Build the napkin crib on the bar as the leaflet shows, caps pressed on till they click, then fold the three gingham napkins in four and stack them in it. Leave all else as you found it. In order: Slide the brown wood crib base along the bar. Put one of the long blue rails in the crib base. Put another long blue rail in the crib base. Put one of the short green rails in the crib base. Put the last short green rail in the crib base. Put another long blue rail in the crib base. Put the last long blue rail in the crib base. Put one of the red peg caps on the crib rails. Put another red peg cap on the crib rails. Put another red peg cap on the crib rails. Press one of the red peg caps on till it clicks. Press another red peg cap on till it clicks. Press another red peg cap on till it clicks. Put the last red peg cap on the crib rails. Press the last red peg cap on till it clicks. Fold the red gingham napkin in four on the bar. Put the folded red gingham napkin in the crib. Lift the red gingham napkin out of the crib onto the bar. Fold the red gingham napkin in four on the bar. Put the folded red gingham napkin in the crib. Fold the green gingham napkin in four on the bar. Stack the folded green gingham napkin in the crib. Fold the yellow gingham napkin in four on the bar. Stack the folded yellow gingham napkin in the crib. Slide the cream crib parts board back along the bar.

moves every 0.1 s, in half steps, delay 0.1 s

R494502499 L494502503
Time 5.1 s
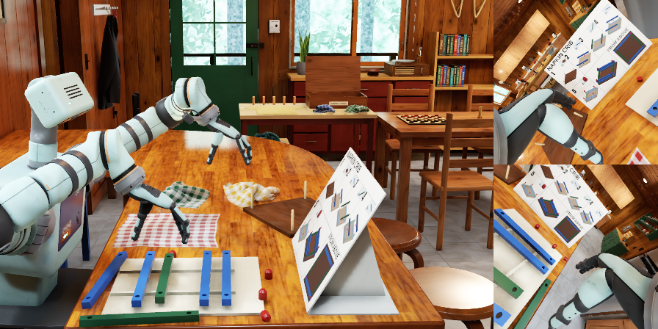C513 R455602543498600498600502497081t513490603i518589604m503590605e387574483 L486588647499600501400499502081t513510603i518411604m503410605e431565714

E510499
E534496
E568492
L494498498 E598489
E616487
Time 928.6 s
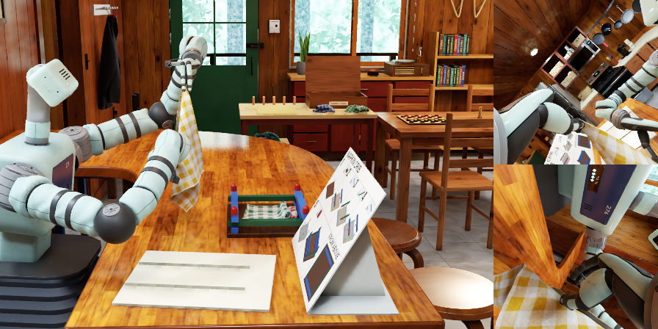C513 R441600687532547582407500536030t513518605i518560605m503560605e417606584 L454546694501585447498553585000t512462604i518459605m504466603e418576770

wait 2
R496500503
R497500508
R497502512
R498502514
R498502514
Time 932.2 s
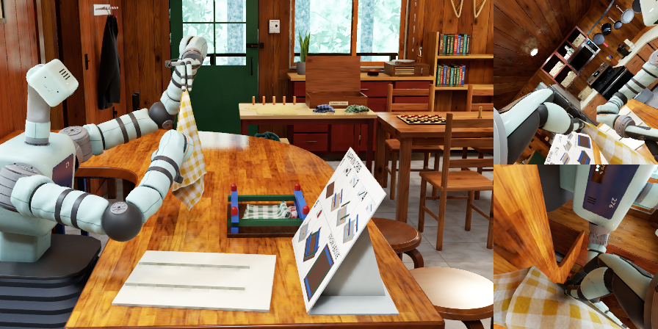C513 R443602693532547582407500536000t513532605i518543606m503543606e419607589 L454546694501585447498553585000t512462604i518459605m504466603e418576770

Rt500508499i499496499m500498500
Rt501513496i498492497m501497498
Rt503524490i497485493m501493495
Rt505535483i497478488m501488493
hold
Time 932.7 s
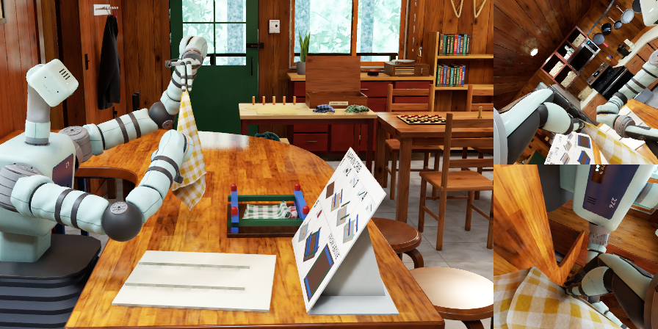C513 R443602693532547582407500536000t512536605i518540605m503542606e419607589 L454546694501585447498553585000t512462604i518459605m504466603e418576770

hold
hold
hold
hold
hold
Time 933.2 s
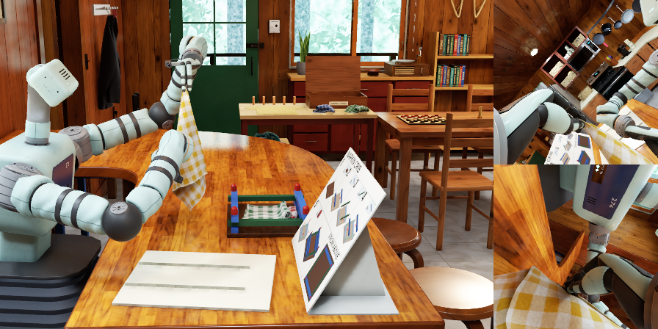C513 R443602693532547582407500536000t512537605i518540605m504542606e419607589 L454546694501585447498553585000t512462604i518459605m504466603e418576770

hold
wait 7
Rt504531485
Rt504527487i497484491m500490494
Rt502511495i499497498m499499497
Rt500492500i500508500m499508499
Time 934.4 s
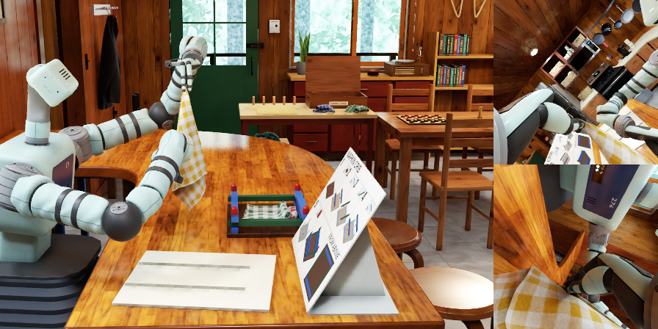C513 R443602693532547582407500536000t512537605i518540605m504543606e419607589 L454546694501585447498553585000t512462604i518459605m504466603e418576770

Rt501489500i500512501m499510500
Rt501487500i499513501m500509500
Rt501492499i499508500
Rt500497500i499502500m500501500
hold
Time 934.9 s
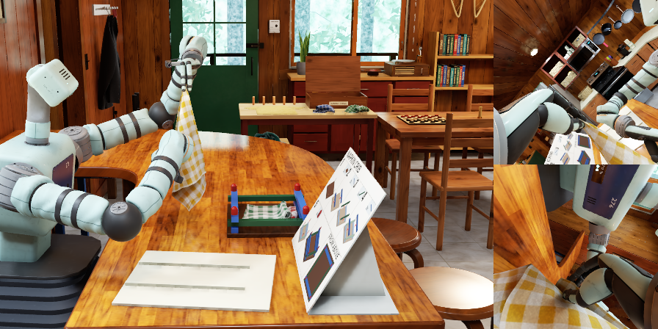C513 R443602693532547582407500536015t512525604i518554605m503553605e419607589 L454546694501585447498553585000t512462604i518459605m504466603e418576770

Rt500501500i500499500
hold
hold
hold
R496500501
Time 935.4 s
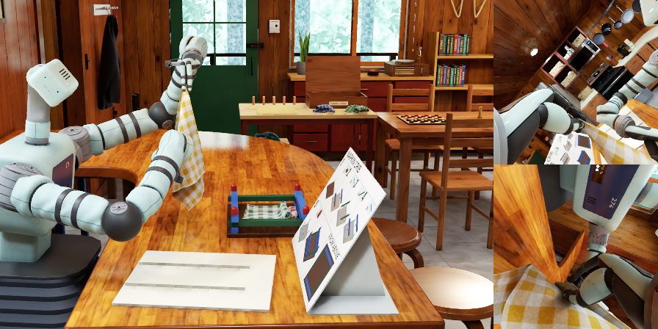C513 R443602693532547582407500536014t513526604i517552605m503553606e419607589 L454546694501585447498553585000t512462604i518459605m504466603e418576770

R495500505
R497500508
R497500508
R497500508
R495500507
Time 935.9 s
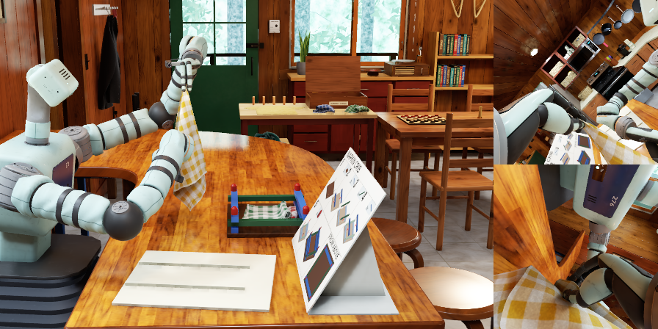C513 R443602694532547582407500536014t513526604i517552605m503553605e420607590 L454546694501585447498553585000t512462604i518459605m504466603e418576770

hold
R496500501
hold
hold
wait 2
R494500503t500503500i500497500m500496500
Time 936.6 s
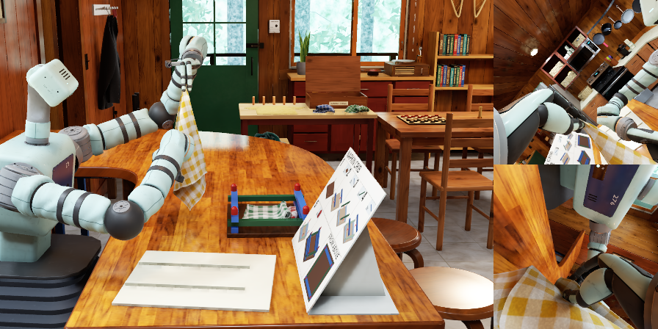C513 R443602695532547582407500536014t513526604i517552605m503553605e420607591 L454546694501585447498553585000t512462604i518459605m504466603e418576770

R493500505t500504500i500495500m500494500
R493500507t500504500
R493500507t500504500i500495500m500494500
R493500505t500504500i500495500m500494500
Rt500504500i500495500m500494500
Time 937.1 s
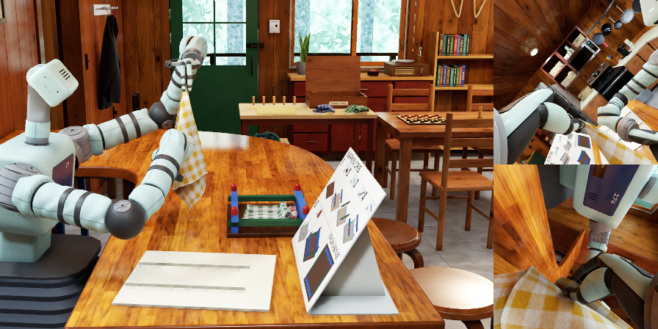C513 R442602697532547582407500536003t513531604i517547606m503546606e420607592 L454546694501585447498553585000t512462604i518459605m504466603e418576770

R494500501t500504500i500494499m500494499
Rt500505500i500494499m500495499
Rt500506500
Ri500495498
Rt501514495i499492497m501494497
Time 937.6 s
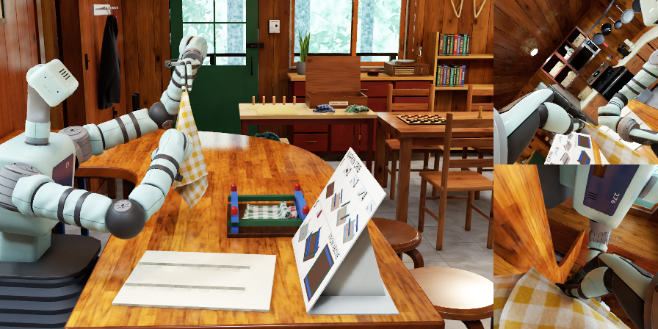C513 R442602697532547582407500536000t512533606i518543606m503540606e420607593 L454546694501585447498553585000t512462604i518459605m504466603e418576770

Rt503524489i498485493m502490495
Rt504531483i497480490m502488493
hold
hold
hold
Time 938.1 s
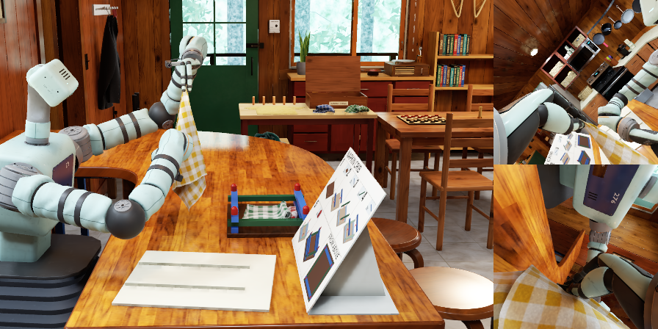C513 R442602697532547582407500536000t512535605i518541605m503538605e420607593 L454546694501585447498553585000t512462604i518459605m504466603e418576770

Rt504530484
hold
hold
hold
hold
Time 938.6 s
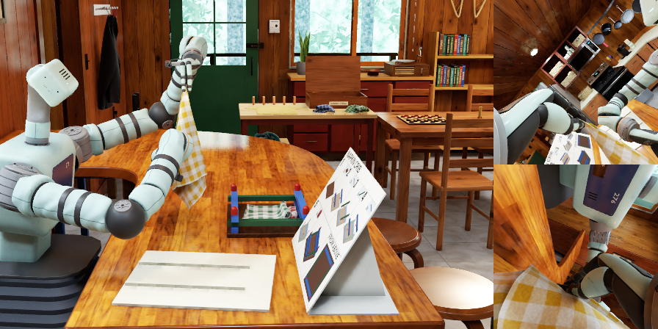C513 R442602697532547582407500536000t512535605i518541605m504538605e420607593 L454546694501585447498553585000t512462604i518459605m504466603e418576770

R492496499498504502500 L496498498
R490490497498506504500 L497498496502500500500
R489486495495508507500 L497498494504500499500
R485484494495512511500 L499498494506502499500
R485482494495512511500e504482502 L499498492506502499500
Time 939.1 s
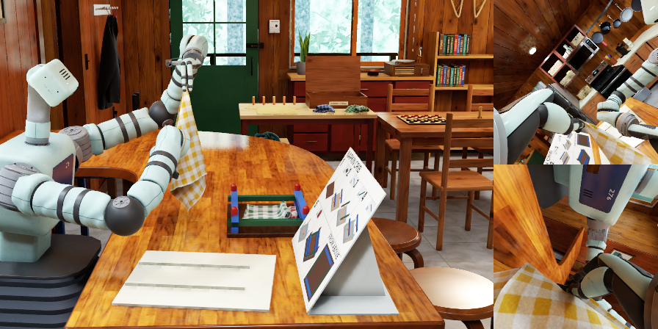C513 R441600696534551579409497541000t512535605i518541605m504538605e420604591 L455546693501586449499551586000t512462604i518459605m504466603e418575769

R485482494493512509500 L499500492506500499500
R485480494493512511500 L499500492506500499500
R484480496495512511500 L497500492504500499500
R484482496495512511500 L497504490506500499500
R484482496495512511500 L498506488506500499500
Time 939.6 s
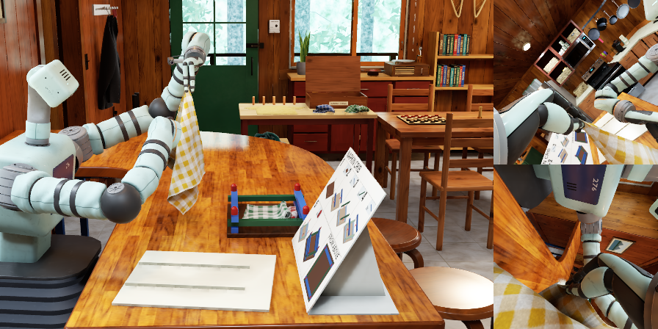C513 R438595694536559572415490551000t512535605i518541605m504538605e419595588 L457546692501589454499546589000t512462604i518459605m504466603e418573765

R485484494493512509500 L498508486506502499500
R483486492493512509500 L498510486506502499500
R481486492495512511500 L496510485506502497500
R481488494495512511500 L494510485506502497500
R481488494495512511500 L494512485506502497500
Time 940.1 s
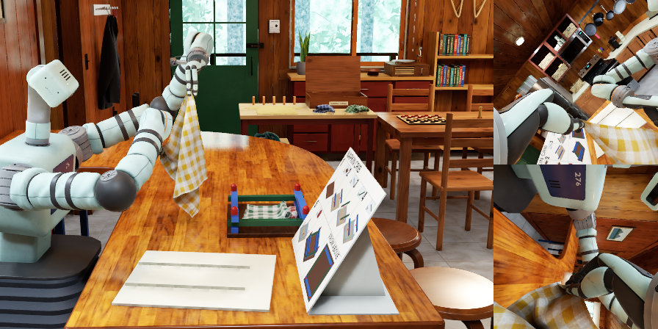C513 R434591692537567564423484561000t512535605i518541605m504538605e417588585 L459548689500592460499540592000t512462604i518459605m504466603e419571762

R481488494493510511500 L494512485506502497500
R481488494493510511500 L494512483506502497500
R481488494495512511500 L494514483508502497500
R481488494495512509500 L492514485508502497500
R481488494493512509500 L490512483506504497500
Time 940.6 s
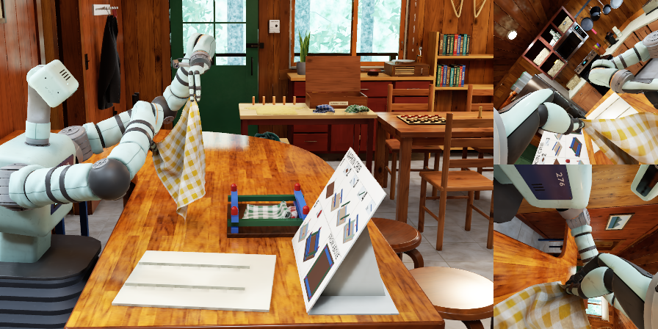C513 R430588689536574556432480570000t512535605i518541605m504538605e414580582 L461552686500594466499534594000t512462604i518459605m504466603e420570758

R481488494493512511500 L490512483506504497500
R481488494495512511500 L488514484
R483488494495512511500 L488514484505504495500
R483488494495512511500 L488514482507504495500
R483488494493512509500 L486514482506504497500
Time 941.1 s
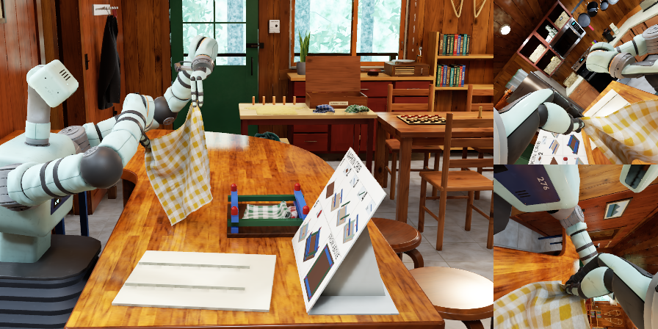C513 R426585687534581548442478578000t512535605i518541605m504538605e411573580 L463555683500595470500530595000t512462604i518459605m504466603e421570755

R483488492493512509500 L486514482506504497500
R483490492495512511500 L486514484507504495500
R483490492495512511500 L484514484
R483490490495512511500 L484514482505504495500
R485490490493510511500e503500504 L484514482506504497500
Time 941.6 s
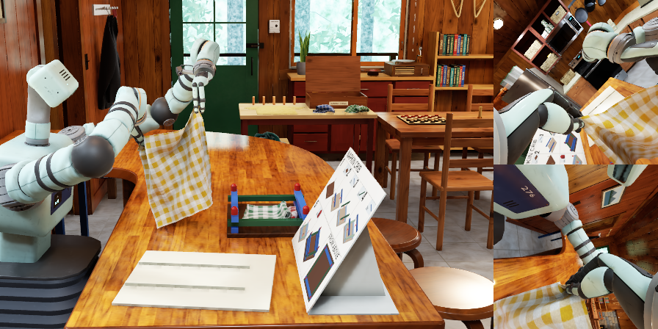C513 R423583684530587539454477586000t512535605i518541605m504538605e407566578 L464559680500596473499527596000t512462604i518459605m504466603e422571753

R485488490493510511500 L484514482506506497500
R483488492495512511500 L484514484507506495500
R485490492495512509500 L484514484
R485490490493512509500 L482514482505504495500
R483490490493512511500 L482514482507506495500
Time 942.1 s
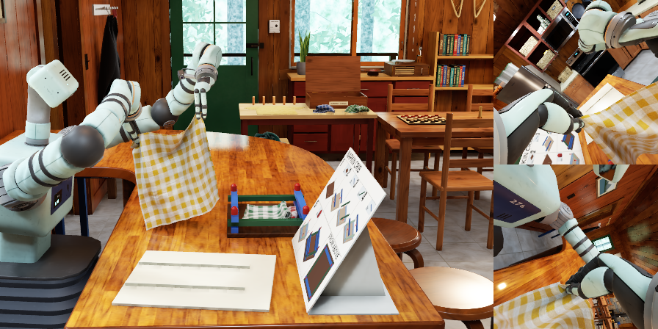C513 R420580680524592531465478591000t512536605i518541605m504538605e402561577 L466563677500597477499523597000t512462604i518459605m504466603e423571750

R483490492495512511500 L482514482507506495500
R485490492495512511500 L480514481507506495500
R487490490495512511500 L480514481507506495500
R487490490495510511500 L480514481
R487492490495510511500 L480514481505506495500
